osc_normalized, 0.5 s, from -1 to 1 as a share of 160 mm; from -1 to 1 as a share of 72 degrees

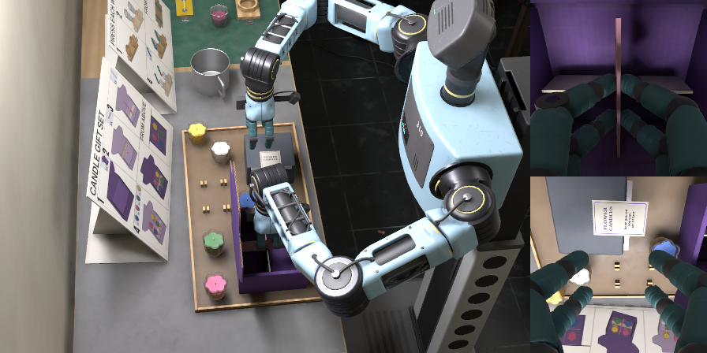R 420 -193 197, 0 0 -100, 0 100 0, 50, tips 19 -33 131, 19 33 131, -19 33 131, -19 -33 131. L 423 28 72, 0 0 -100, 0 100 0, 0, tips 19 7 131, 19 -7 131, -19 -7 131, -19 7 131. Base. Camera 588 1081 1663, -9 -61 -79, -99 11 2

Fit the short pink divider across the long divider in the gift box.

[0.000, 0.000, 0.000, 0.000, 0.000, 0.000, 0.11, 0.000, 0.000, 0.000, 0.000, 0.000, 0.000, 0.000, 0.000, 0.000, 0.000, 0.000, 0.000, 0.002, -0.001, -0.033, 0.000, 0.000, 0.000, 1.00, 0.000, 0.000, 0.000, 0.000, 0.000, 0.000, 0.000, 0.000, 0.000, 0.000, 0.000, 0.000, 0.000, 0.000, 0.000]
